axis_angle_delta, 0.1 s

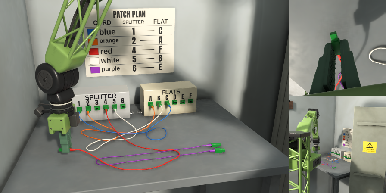R 961 279 30, 0 -1 -100, 68 -73 1, 11. Base. Camera 297 606 444, 67 -67 -32, -71 -70 -1

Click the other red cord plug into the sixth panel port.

position: -0.8 -3.9 2.2; rotation: 0.05 0.05 -1.00 7.5; gripper: 0.0
base: 0.0 0.0 0.0
